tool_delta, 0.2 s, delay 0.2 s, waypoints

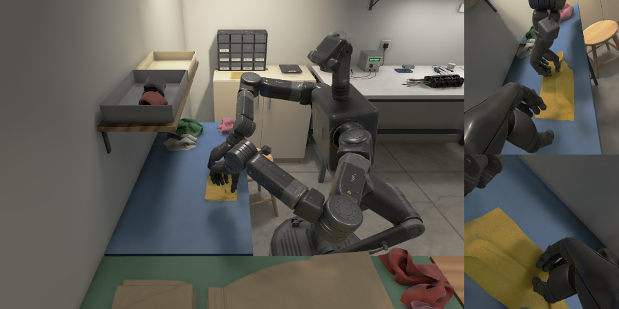R -47 721 967, 4 100 1, -99 4 -15, 17, tips 16 34 122, 21 64 124, 4 66 124, -12 63 121, -28 66 109. L -13 646 789, -1 100 2, 50 2 -86, 37, tips 15 -21 124, 21 -73 126, 4 -73 125, -13 -73 122, -28 -75 109. Base. Camera 1538, 0 55 84, 100 0 0

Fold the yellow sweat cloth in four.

R500500502500500500502t499497501i500500500m500499501r500499500l501499500 L500500500500500501501t500500500i500500500m500499500r500500500l500500500 B500500500
